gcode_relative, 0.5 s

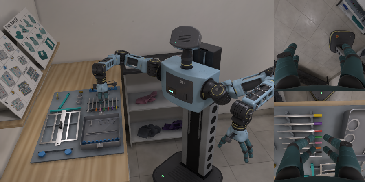R 388 -370 86, 1 1 -100, 61 79 2, 20, tips 19 -18 131, 19 18 131, -19 18 131, -19 -18 131. L 252 440 111, 0 0 -100, 0 -100 0, 112, tips 19 66 131, 19 -66 131, -19 -66 131, -19 66 131. Base. Camera 1131 837 980, -55 -66 -51, -74 67 -6

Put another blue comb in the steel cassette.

T1 G91 G1 X-69.9 Y-91.1 Z-6.9 A-0.3 B-0.1 C-0.2 S19.9
T2 G91 G1 X-0.1 Y-0.3 Z0.2
